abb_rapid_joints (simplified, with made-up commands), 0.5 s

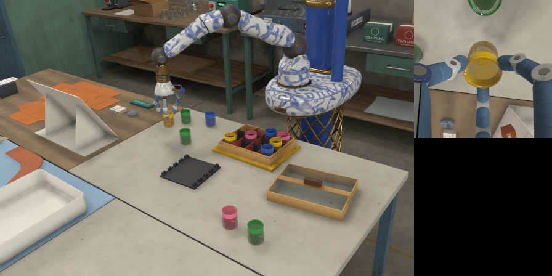R joints 32 54 -1 64 0 61 -15, 565 -317 133, 0 0 -100, 95 -30 0, 41, tips 0 -29 146, 24 14 146, -25 14 146. Torso joints 578. Base. Camera 1631 980 887, -62 -62 -47, -68 73 -8
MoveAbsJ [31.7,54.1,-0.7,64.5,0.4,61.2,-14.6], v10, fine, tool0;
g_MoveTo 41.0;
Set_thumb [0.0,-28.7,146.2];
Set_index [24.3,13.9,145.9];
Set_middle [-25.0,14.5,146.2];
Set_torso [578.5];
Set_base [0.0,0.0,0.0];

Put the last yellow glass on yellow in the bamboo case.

MoveAbsJ [26.2,36.5,-0.4,93.5,0.4,50.3,-9.7], v300, fine, tool0;
g_MoveTo 25.2;
Set_thumb [0.0,-9.3,137.6];
Set_index [0.8,0.4,133.4];
Set_middle [-0.5,-0.1,132.7];
Set_base [0.1,0.0,0.0];
